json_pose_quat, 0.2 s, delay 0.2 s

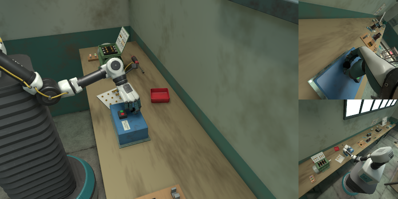R 507 -321 95, 0 1 -100, 19 -98 -1, 21, tips 16 29 124, 24 65 125, 6 64 125, -10 40 63, -21 40 57. Base. Camera 191 -1047 747, 39 70 -60, 87 -50 -1
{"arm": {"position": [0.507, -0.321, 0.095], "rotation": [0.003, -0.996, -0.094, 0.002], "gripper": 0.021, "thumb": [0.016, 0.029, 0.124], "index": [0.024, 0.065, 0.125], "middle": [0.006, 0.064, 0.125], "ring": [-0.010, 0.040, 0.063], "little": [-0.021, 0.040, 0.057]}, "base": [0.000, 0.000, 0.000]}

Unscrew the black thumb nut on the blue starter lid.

{"arm": {"position": [0.507, -0.321, 0.096], "rotation": [0.000, -0.847, -0.532, -0.001], "gripper": 0.006, "thumb": [0.016, 0.047, 0.118], "index": [0.023, 0.053, 0.122], "middle": [0.005, 0.053, 0.121], "ring": [-0.010, 0.040, 0.059], "little": [-0.021, 0.040, 0.054]}}
